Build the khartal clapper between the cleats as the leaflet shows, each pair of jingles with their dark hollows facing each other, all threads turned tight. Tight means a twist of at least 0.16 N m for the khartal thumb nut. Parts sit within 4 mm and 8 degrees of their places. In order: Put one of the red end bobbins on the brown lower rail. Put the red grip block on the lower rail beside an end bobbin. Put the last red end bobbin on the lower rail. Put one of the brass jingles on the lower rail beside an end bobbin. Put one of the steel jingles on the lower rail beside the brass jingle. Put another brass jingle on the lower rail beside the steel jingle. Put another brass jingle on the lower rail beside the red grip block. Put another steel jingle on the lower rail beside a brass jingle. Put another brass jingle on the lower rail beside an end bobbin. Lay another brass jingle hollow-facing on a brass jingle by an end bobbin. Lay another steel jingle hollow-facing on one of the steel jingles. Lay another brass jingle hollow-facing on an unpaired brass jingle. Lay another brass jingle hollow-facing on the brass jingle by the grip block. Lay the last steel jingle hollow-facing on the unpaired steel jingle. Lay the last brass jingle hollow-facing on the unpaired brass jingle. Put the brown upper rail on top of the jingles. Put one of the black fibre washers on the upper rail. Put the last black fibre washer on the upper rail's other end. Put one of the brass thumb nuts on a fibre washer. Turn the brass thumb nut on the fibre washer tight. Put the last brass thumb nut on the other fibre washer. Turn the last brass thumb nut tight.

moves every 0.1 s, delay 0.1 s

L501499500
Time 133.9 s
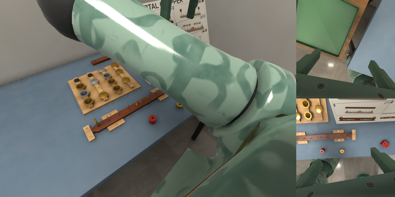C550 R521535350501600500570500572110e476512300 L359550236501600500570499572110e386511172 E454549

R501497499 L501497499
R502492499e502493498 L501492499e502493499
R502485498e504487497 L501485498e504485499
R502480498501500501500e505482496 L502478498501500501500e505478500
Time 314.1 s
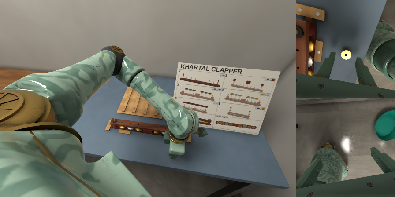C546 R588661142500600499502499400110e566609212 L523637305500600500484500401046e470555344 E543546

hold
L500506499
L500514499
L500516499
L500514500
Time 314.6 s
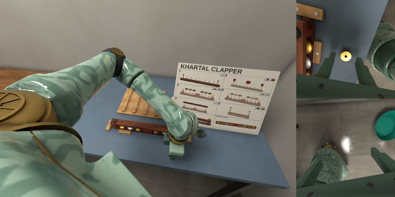C546 R588661142500600499502499400110e566609212 L524641305499600500484500401046e470558344 E543546

L500508500
hold
hold
L500500500500501500460
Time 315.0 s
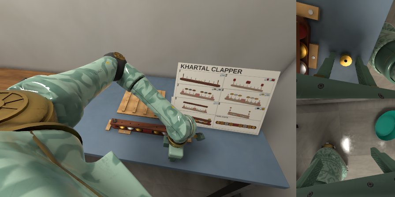C546 R588661142500600499502499400110e566609212 L524644305500600500484500401046e470559343 E543546

L500500500500501500460
L500500500500500500474
hold
hold
hold
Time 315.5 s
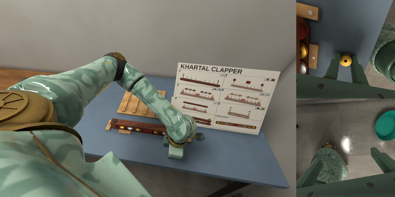C546 R588661142500600499502499400110e566609212 L524644305499600500484500401025e470559343 E543546

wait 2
L500490500
L500479499
L499472499
L499471500
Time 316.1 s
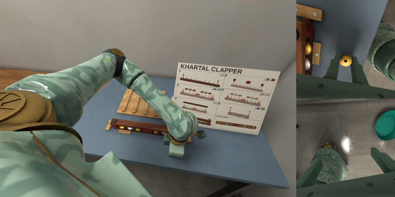C546 R588661141500600499502499400110e566609212 L524637305500600500484500401025e470554344 E543546

L500473500
L500478499499497500500
L500487500499480500500
L500495500500462500500
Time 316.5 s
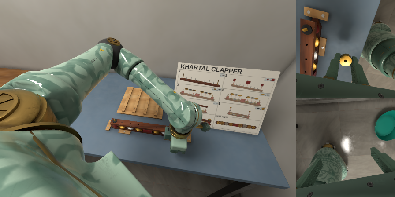C546 R588661142500600499502499400110e566609212 L524627305500600500496500400025e469548346 E543546

L500499500500454499500
L500500500500453499500
L499500500500453500500
L500500499499453500500
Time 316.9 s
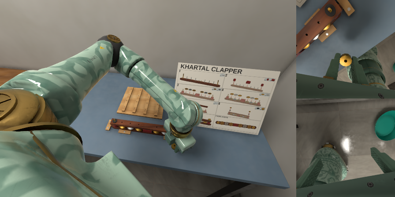C546 R588661141500600499502499400110e566609212 L524627305500600500562500421025e470547346 E543546

L500499499499453499500
L500499500500453499500
L500499500500453499500
L498500501500456500500
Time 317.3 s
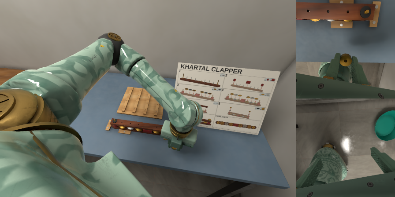C546 R588661141500600499502499400110e566609212 L524627305500600500598500481025e470545346 E543546

L490498509500469500500
L481496518500483500500
L470495526500488500500
L463495530500487500500
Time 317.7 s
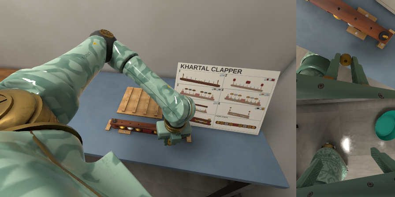C546 R588661141500600499502499400110e566609211 L516626312500600500599500515025e459543347 E543546

L460496529500485500500
L459497527500484500500
L457497525500484501500
L456497522500484501500
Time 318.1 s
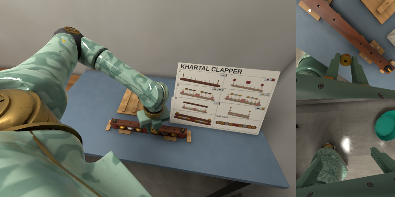C546 R588661141500600499502499400110e566609211 L498624324501600500592500538025e435542345 E543546

L456497520500483501500
L457497519501483501500
L458497517501483501500
L458497516500483500500
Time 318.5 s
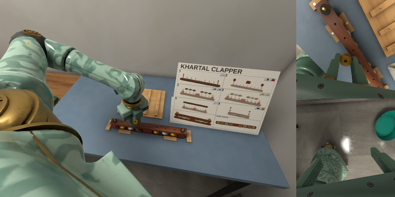C546 R588661141500600499502499400110e566609211 L480623332500600500580500560025e413541336 E543546

L457497515500483500500
L457497515500484501500
L464497513500486501500
L473498510500489500500
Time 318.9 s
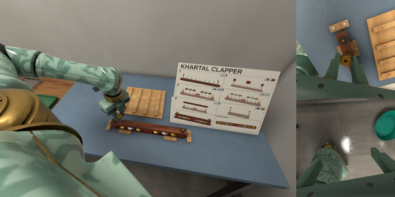C546 R588661142500600499502499400110e566609212 L463622338500600500563500578025e397542322 E543546

L485499505500494500500
hold
hold
hold
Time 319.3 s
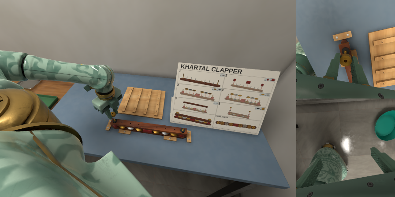C546 R588661141500600499502499400110e566609211 L459622340500600500559500581025e394542319 E543546

hold
L500505500
L500510500
L500511500
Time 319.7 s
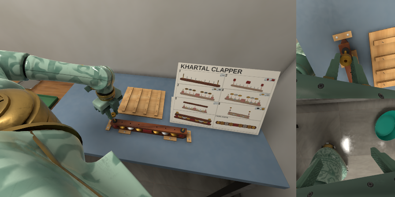C546 R588661142500600499502499400110e566609212 L459624340500600500559500581025e395542320 E543546

L500511500
L500509500
L500507499
L500508499
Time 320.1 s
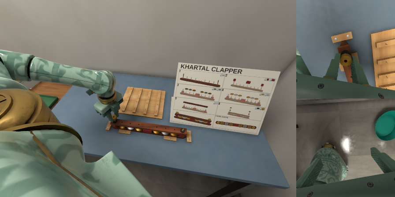C546 R588661141500600499502499400110e566609211 L459628340500600500559500581025e396542321 E543546

L500508500
L500505500
hold
hold
L500501500501522500500
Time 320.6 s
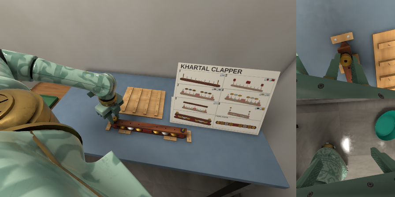C546 R588661142500600499502499400110e566609212 L459630340500600500559500581025e397542323 E543546

L500501500501545500500
L500501500500554501500
L500501500500555501500
L500501500500554501500e501502499
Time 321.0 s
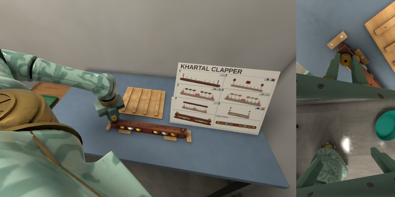C546 R588661142500600499502499400110e566609212 L459630340500600500595500531025e397542323 E543546

L500501500500554501500
L500501501500555501500
L500501500500555501500
L501501500500555501500
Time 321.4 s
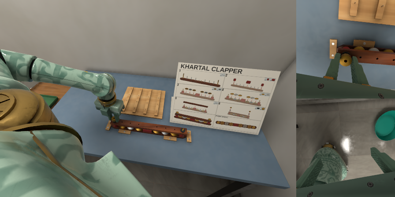C546 R588661142500600499502499400110e566609212 L459630340500600500587500452025e397542322 E543546

L501501500500555501500
L501501500500555501500
L501501500500554501500
Re500499500 L501501500500554501500e500503500
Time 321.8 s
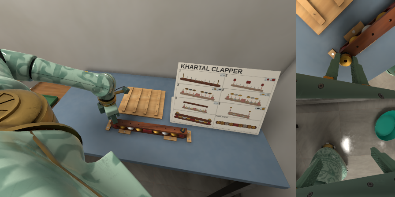C546 R588661141500600499502499400110e566609212 L459630340500600500524500403025e397542323 E543546

L501501500500555500500
L501501500500555500500
L501501500500555501500
L501501500500555501500
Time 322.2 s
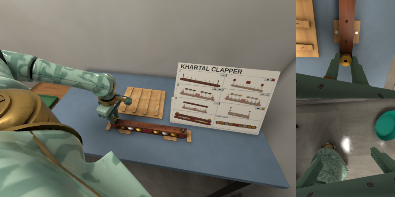C546 R588661142500600499502499400110e566609212 L459631340500600500446500416025e397542323 E543546

L500501500500555500500
L500501500500555500500
L500501500500555500500
L500501500500554500500
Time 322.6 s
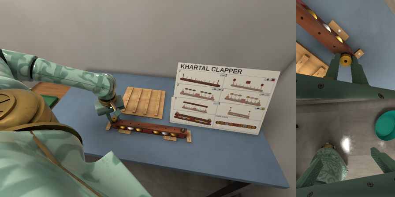C546 R588661142500600499502499400110e566609212 L459631340500600500402500482025e397542323 E543546

L500501500500554501500
L500501500500555501500e501502500
L500501500500555501500
L500501500500555501500
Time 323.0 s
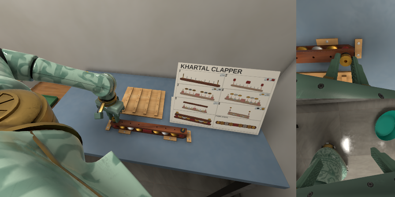C546 R588661141500600499502499400110e566609212 L459630340500600500419500559025e397542323 E543546

L500501500500554501500
L500501500500554500500
L500501500500551500500
L500501500500532500500
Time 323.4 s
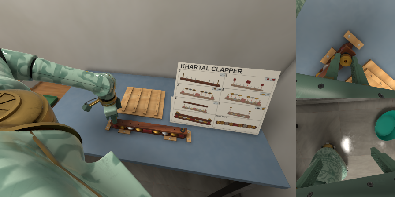C546 R588661141500600499502499400110e566609212 L459630340500600500487500599025e397541323 E543546

L500501500500512500500
hold
hold
L500501500500500500511
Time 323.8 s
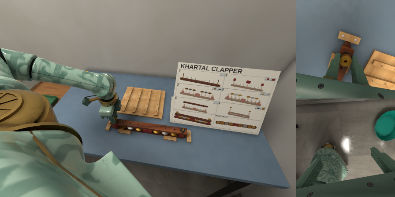C546 R588661141500600499502499400110e566609212 L459630340500600500506500600025e397541323 E543546

hold
hold
hold
L499499500500477500500
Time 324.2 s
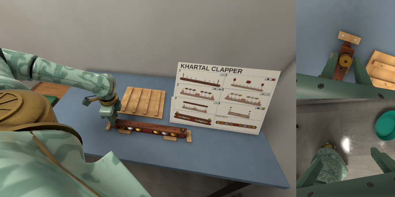C546 R588661141500600499502499400110e566609211 L459631340500600500506500600036e397541323 E543546

L499499500500454500500
L500499500500447500500
L501499500500447500500
L500500499500446499500
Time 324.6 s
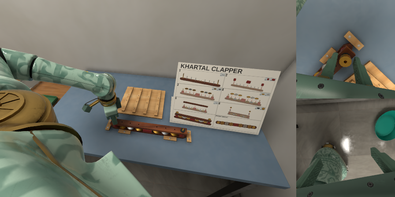C546 R588661141500600499502499400110e566609211 L459630340500600500446500584036e397541323 E543546

L500500499501446499500
L500499500500446500500
L500499500500446500500
L500500500500446500500
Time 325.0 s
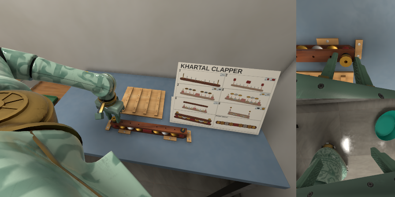C546 R588661141500600499502499400110e566609211 L459630340500600500402500518036e397541323 E543546

L499500500500446499500
L500499500500446499500
L500499500500446500500
Re500500500 L500500499500446500500e499503499
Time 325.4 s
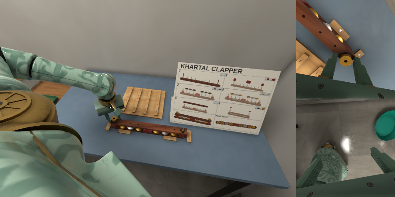C546 R588661141500600499502499400110e566609211 L459630340500600500419500441036e398541323 E543546

L500500500500447500500
L500499500500447499500
L499500499500446499500
L500499500500446500500
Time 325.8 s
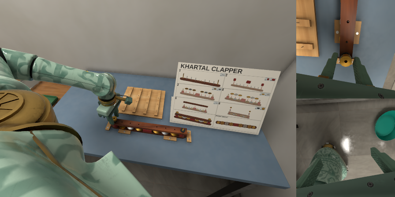C546 R588661141500600499502499400110e566609211 L459630340500600500487500401036e397541322 E543546

L500499500500446500500
L500499500500446499500
L500500499500446499500
L500500499500446500500
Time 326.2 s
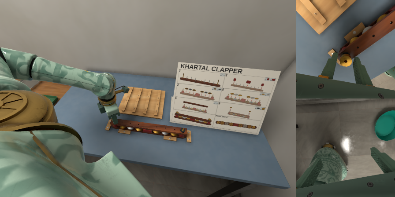C546 R588661141500600499502499400110e566609211 L458630340500600500563500423036e397541323 E543546

L500500500500446500500
L500499500500446499500
L500499500500447499500
L500500499500447499500e499502498
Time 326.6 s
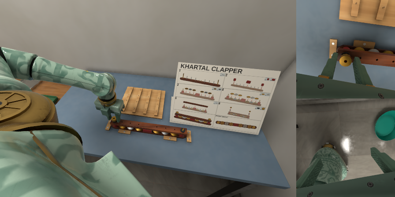C546 R588661141500600499502499400110e566609211 L459630340500600500600500493036e397540323 E543546

L500500500500450500500
L500499500500468500500
hold
hold
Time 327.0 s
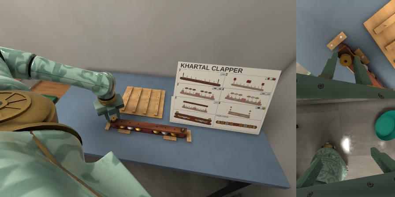C546 R588660141500600499502499400110e566609211 L458629339500600500587500549036e397540322 E543546

hold
L500500500500500500464
hold
hold
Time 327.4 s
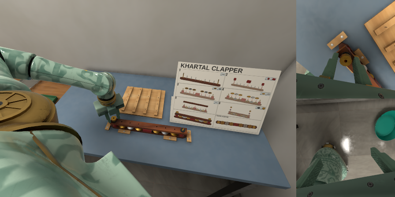C546 R588660141500600499502499400110e566609211 L458629339500600500587500549024e397540322 E543546

hold
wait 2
L500500500500523500500
L500500500500545500500
L500500500500553501500
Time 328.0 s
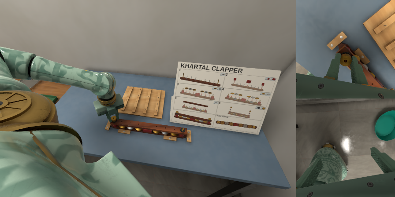C546 R588660141500600499502499400110e566609211 L458629339500600500596500527023e397540322 E543546

L500500500500553501500
L500500500500554501500
L500500500500554501500
L500500500500554501500
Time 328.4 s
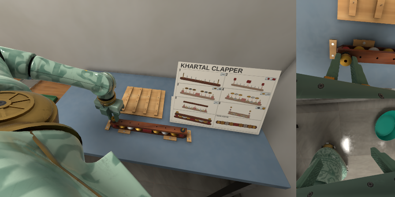C546 R588660141500600499502499400110e566609211 L458629339500600500586500450023e397540323 E543546

L500500500500554501500
L500500500500554501500
L500500500500554501500
L500500500500554501500
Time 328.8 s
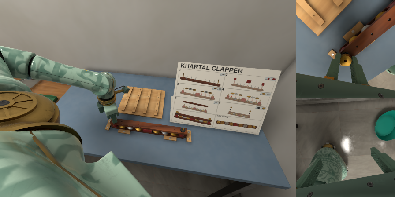C546 R588660141500600499502499400110e566609211 L458629339500600500523500403023e397540323 E543546

L500500500501554501500
Re500500500 L500500500501554501500e499503498
L500500500500554500500
L500500500500553500500
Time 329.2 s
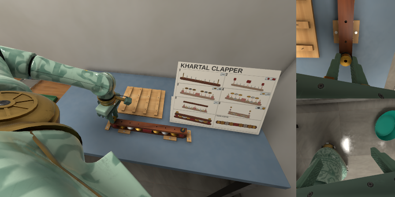C546 R588660141500600499502499400110e566609211 L458629339500600500445500417023e397540322 E543546

L500500500500554500500
L500500500500554501500
L500500500501554501500
L500500500500553500500
